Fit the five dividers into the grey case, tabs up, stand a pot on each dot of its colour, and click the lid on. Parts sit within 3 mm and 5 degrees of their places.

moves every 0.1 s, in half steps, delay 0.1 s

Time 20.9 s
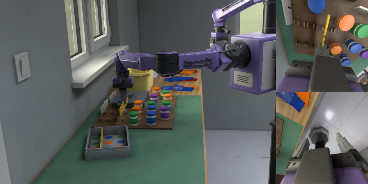C516 R615594756500600500585500553094e674507705 L475628647499600501599501487003e524567580

L487464353497488499500
L485482345497486499500
L485492341497486499500
L484498339497486499500
L486502338497486499500
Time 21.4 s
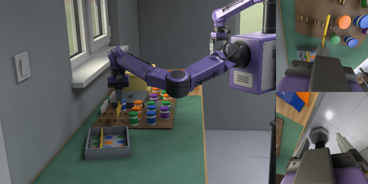C516 R615594756500600500585500553094e674507705 L472621619500600501600500495003e533586567

L486504338497488499500
L486508338497488499500e543524466
L486518342497488499500e540522472
L488528352497488499500e535510472
L491536384e529512482
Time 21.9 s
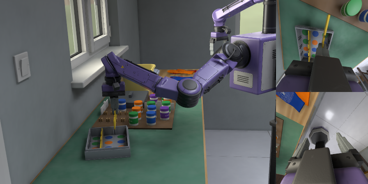C516 R615594756500600500585500553094e674507705 L468622589500600501600500503003e542594560

L495540420498494501500e521512488
L497532457
hold
hold
hold
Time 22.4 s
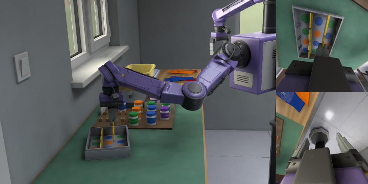C516 R615594756500600500585500553094e674507705 L467628576500600500600500507003e546596558

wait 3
L501510497
L501526497
L501550497
L500566500e511532508
L502566499e512534510
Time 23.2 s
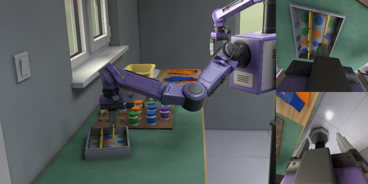C516 R615594756500600500585500553094e674507705 L467632576500600500600500507003e547597558

L500556500
L500542500
L502532499500500500510
L500520500
hold
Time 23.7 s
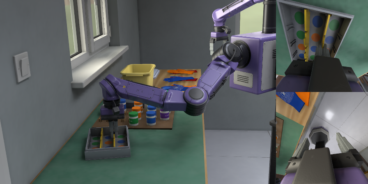C516 R615594756500600500585500553094e674507705 L467642576500600500600500507013e548602560

hold
L501498502
L501482502
L501462502
L499428512504500503500e490476494
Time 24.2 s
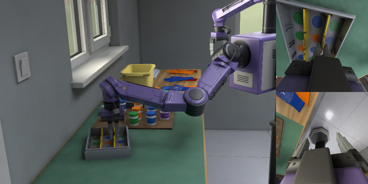C516 R615594756500600500585500553094e674507705 L467643576500600500600500507013e549602560

L498402528506502504500e486468494
L495394563510504506500e479464497
L492406597512506510510e471464505
L489432628513508509500e469470513
L486456645516508510500e466476521
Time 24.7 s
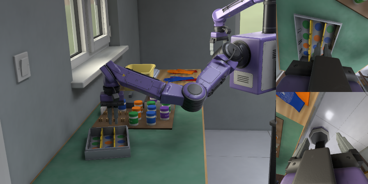C516 R615594756500600500585500553094e674507705 L467627583497600504600503506021e546597559

L486476654518508509500e466482526
L486488655519508511500e465484528
L486494658520508513500e463480529
L486496658520508513500e464478531
L486498660520508513500e462470532
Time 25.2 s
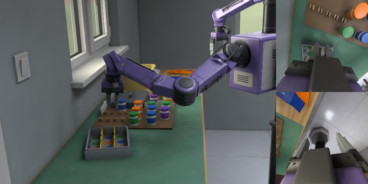C516 R615594756500600500585500553094e674507705 L464621612491598515600509501023e539592564

L486498660521508512500
L486498658521508512500e457436534
L484498659522508514500
L484498659522508514500
L484498659522508514500
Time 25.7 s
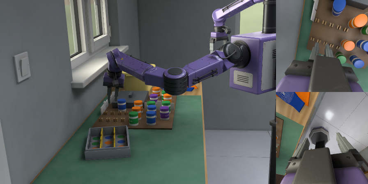C516 R615593756500600500585500553094e674507705 L462621643485595528599517497023e530582570

L486496658521508512500
L485496656520506513500
L483496657520506513500
L483498657520506513500
L485500656519506511500
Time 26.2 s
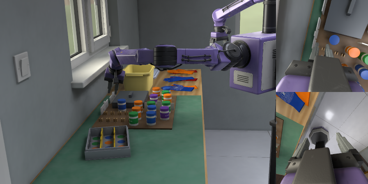C516 R615594756500600500585500553094e674507705 L459621673480589540597524495023e522559586

L486504651518506509500
L490508625515506508500
L494510594
L496508555
hold
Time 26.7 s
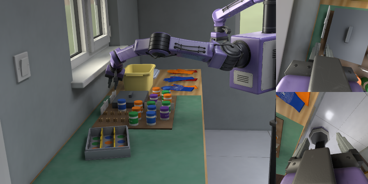C516 R615594756500600500585500553094e674507705 L457622700477584550595530494023e520553609

hold
hold
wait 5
L499500498
hold
hold
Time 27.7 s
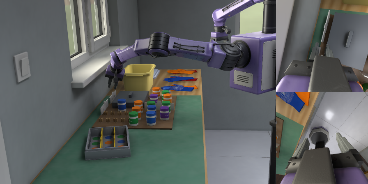C516 R615594756500600500585500553094e674507705 L457622703476583551595531494023e520553612

B503500495
B510500482
B518499469
R502504508 L500502509500500500500 B521499465
B515500476
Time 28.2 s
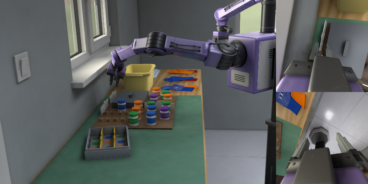C516 R621593762500600500588500548094e675507707 L459622718480583553594531488023e517554621

hold
R501494488 L501494488
hold
R498498496 L500498496
hold
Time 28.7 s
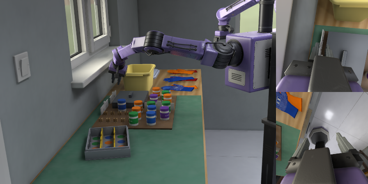C516 R623593764500600501589500546094e677507709 L460622725481582553594531486023e515554630

hold
hold
hold
hold
hold
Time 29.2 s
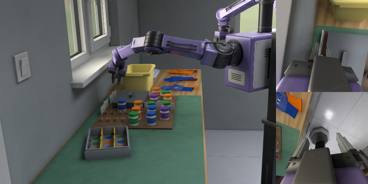C516 R623593765500600500589500546094e677507709 L460622726481582553594531486023e515554630

hold
L498510501492498502500
L495520498486496503500
L490534498475492503500
L485546501471490505500
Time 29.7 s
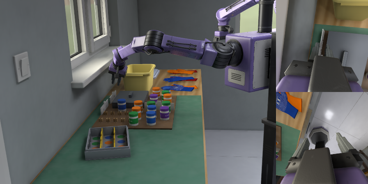C516 R623594765500600500589500546094e677507709 L460624726480585549594531486023e515553631

L482560504478492504500
L478572504
L479568502494498501500
L480556501
L486542503
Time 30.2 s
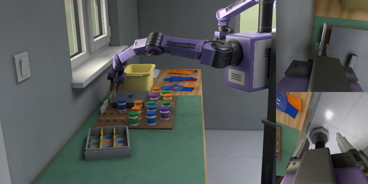C516 R623594765500600500589500546094e677507709 L456636727477589538594531486023e517557642

L489532501
hold
hold
hold
hold
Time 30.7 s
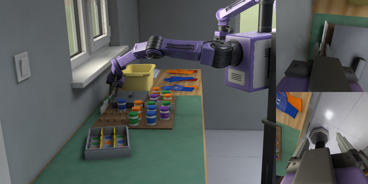C516 R623594765500600500589500546094e677507709 L454641727477589538594531486023e517562645

L500500500500500500477
hold
hold
hold
L502498499
L506486499
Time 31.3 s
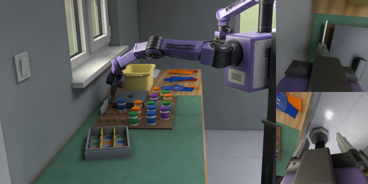C516 R623594765500600500589500546094e677507709 L454641727476589538594531486003e517562646

L512466497
L522432491500494500500
L530402479499486498500
L528390448500476496500e501418424
L521398414499466494500e503424401
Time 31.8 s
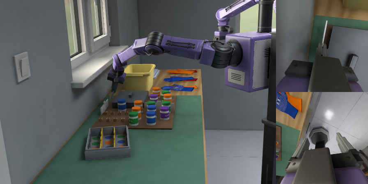C516 R623594766500600500589500546094e677507709 L457633726476589538594531488003e517555642

L514422382500460491500
L509448362499456489500
L508472352501452488500
L509488349501450488500
L510498360500452491500e517502383
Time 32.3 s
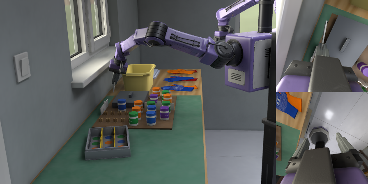C516 R623594765500600500589500546094e677507709 L459618705471590531596526513003e518543620

L513504376500458491500e530470419
L514508382500460491500e555406480
L510506375502456490500e579358531
L505498360502450490500e589352555
L501492351505446491500e586378554
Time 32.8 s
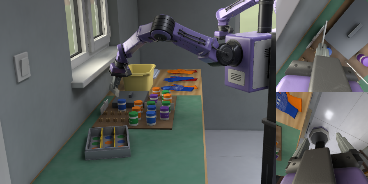C516 R623594765500600500589500546094e677507709 L462619681469592524590520539003e525532607

L499490347505446493500e576408547
L499494347506446495500e563432538
L501496351506446495500e552450530
L505496353506448495500e542464522
L507496354506448495500e535474517
